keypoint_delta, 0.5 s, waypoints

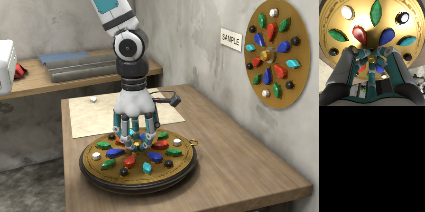R -68 404 742, 0 100 0, -89 0 -45, 23, tips 0 -19 146, 18 -6 146, 11 16 146, -12 16 146, -18 -7 146. Base. Camera 470, -1 38 93, 100 3 0

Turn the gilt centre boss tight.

R500498500510501485490500516t500497500i503499500m501502500r498503500l497498500 B500500500
